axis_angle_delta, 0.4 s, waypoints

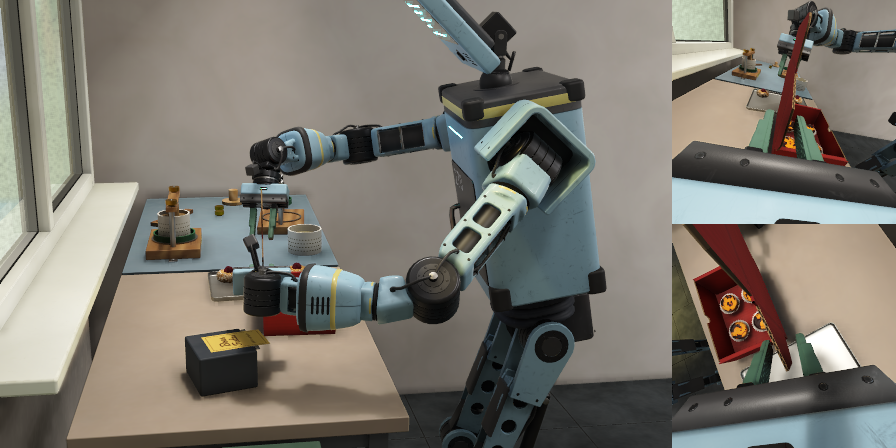R 553 -96 161, 7 53 -84, 99 -14 -1, 33. L 540 184 163, 5 -99 -10, -100 -5 0, 29. Base. Camera 453 1843 703, -4 -97 -26, -100 4 0

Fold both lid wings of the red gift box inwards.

right position: 0.1 0.1 0.0; rotation: 0.99 -0.10 -0.10 0.5; gripper: 2.5
left position: 0.0 -0.1 -0.1; rotation: 0.69 -0.31 0.66 0.1; gripper: 2.1
